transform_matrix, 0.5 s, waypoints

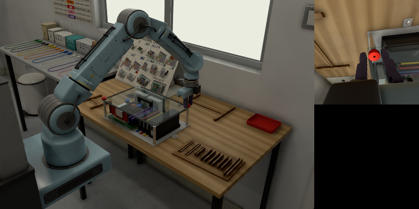R 623 -124 114, 0 0 -100, -100 -10 0, 28. Base. Camera -358 -864 742, 64 61 -46, 69 -72 0
matrix: 0.097 -0.995 0.004 0.623 -0.995 -0.097 -0.003 -0.124 0.003 -0.004 -1.000 0.114; gripper: 0.028
base: 0.000 0.000 0.000

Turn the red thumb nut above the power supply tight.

matrix: 0.954 -0.300 0.003 0.615 -0.300 -0.954 0.003 -0.113 0.002 -0.004 -1.000 0.114
